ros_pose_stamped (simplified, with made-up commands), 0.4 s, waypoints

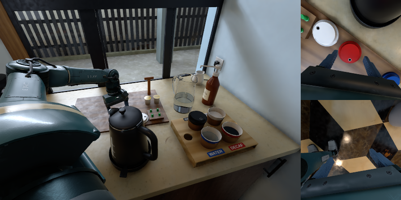R 91 -360 488, 0 -1 -100, 2 -100 1, 110. L 378 558 922, -3 -17 -99, -98 20 -1, 79. Base. Head 44 37. Camera 92 60 1421, 58 56 -60, 69 -72 0
right_pose: {position: {x: 0.0912, y: -0.3597, z: 0.4878}, orientation: {x: 1.000, y: 0.010, z: 0.001, w: 0.007}}
right_gripper: {position: 0.1100}
left_pose: {position: {x: 0.3778, y: 0.5575, z: 0.9222}, orientation: {x: 0.630, y: -0.772, z: 0.058, w: 0.064}}
left_gripper: {position: 0.0786}
base: {forward: 0.0000, left: 0.0000, turn_left: 0.000}
head: {pan: 0.768, tilt: 0.639}

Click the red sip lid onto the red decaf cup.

right_pose: {position: {x: 0.0909, y: -0.3594, z: 0.4875}, orientation: {x: 1.000, y: 0.010, z: 0.001, w: 0.007}}
left_pose: {position: {x: 0.3780, y: 0.5571, z: 0.8951}, orientation: {x: 0.633, y: -0.769, z: 0.058, w: 0.063}}
left_gripper: {position: 0.0756}
